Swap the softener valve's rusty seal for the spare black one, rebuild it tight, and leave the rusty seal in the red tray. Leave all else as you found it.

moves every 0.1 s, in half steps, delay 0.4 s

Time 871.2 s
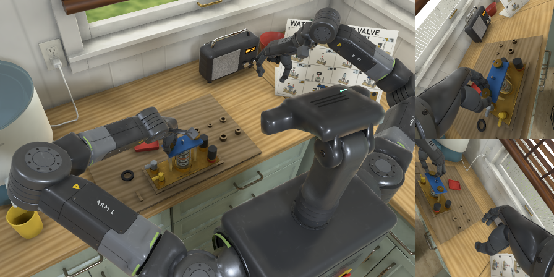C549 R558673466501600501412500548052t515513624i524580625m506581625r490540566l478539560e645657428 L482711424500600499494499400020t515471624i524437626m506435625r491460563l479461556e432637341

L498496498500384502500t503480494i498510497r500499497l500499498
L498496498500384502500t503479493i498510497m500510496l500499498
L498496498500384502500m500509496
L498498498500384500500r500499498l500499499
L500498496500384500500e568516556
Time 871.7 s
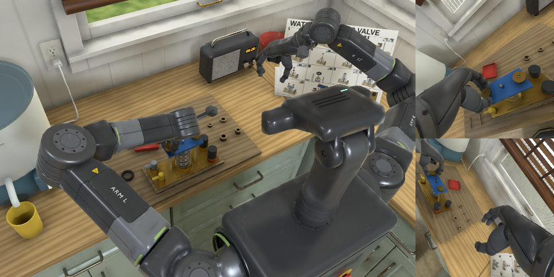C549 R558673466501600501412500548052t515513624i524580625m506581625r490540566l478539560e645657428 L482711424500600500575499434019t515471624i524437625m506436625r490459559l479460553e444637357

L500498496498384500500e568504546
L500496496498382500500t501488497i499505498m500505498e563504540
L500496496500384500500t500499500i500501500m500501500r500500501e553508532
L500496498500426500500t500501500i500499500m500499500
L500496498500514500500t500502500i500499500m500499500e508482498
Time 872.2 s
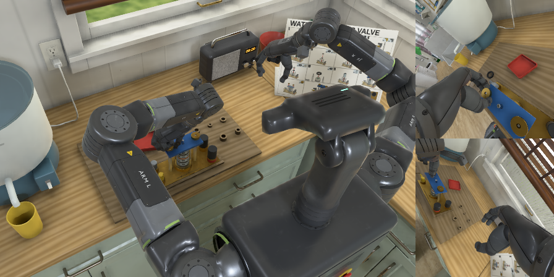C549 R558673466501600501412500548052t515513624i524580625m506581625r490540566l478539560e645657428 L481711424500600500595500531019t515471624i524437625m506436625r490458556l478459551e460640373

L500498496500584500500t500502500i500499500m500499500
L500498496502614500500t500503500i500498500m500498500
L500498496500616498500t500505500i499494500m500495500r500501502l501502502e453472464
L498498496500614498500t500504500m500496500l500501503
L498498498500616500500r500501506l500501503
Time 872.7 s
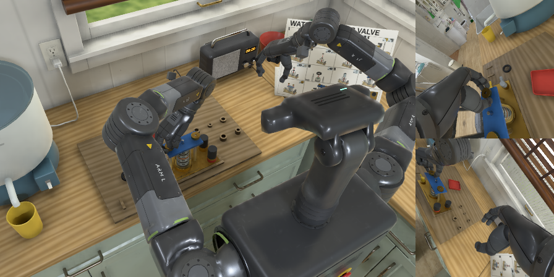C549 R558673466501600501412500548052t515513624i524580625m506581625r490540566l478539560e645657428 L481711424500600499584501554024t515473624i524434626m506433625r490458557l478459551e466637375

L498498498500616500500i500499500l500501505
L500496496500614498500
L500498494502614498500r500500502l501501504
L500498496502612498500t500495500i500506500m500505500r500500503e433504422
L498498498500610498500
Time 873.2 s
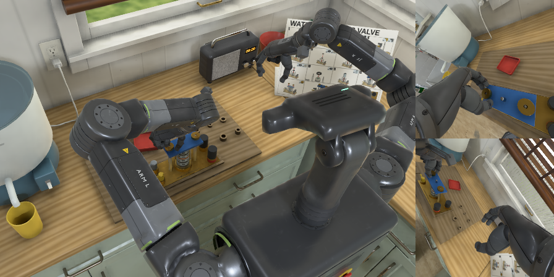C549 R558673466501600501412500548052t515513624i524580625m506581625r490540566l478539560e645657428 L481711424500600499589500454033t515477624i523429626m506429625r490460562l478460555e451631362

L498498498500600498500i500506500m500505500l500500501e460502441
L496498498502584498500t500496500i500505500m500505500e479492459
L498498498502566498500t500497500i500502499m500501499
L498498498500558498500t500499500i500503499m500501499
L498496498500540498500t500491498i499506498m500505498r500500498l500499499
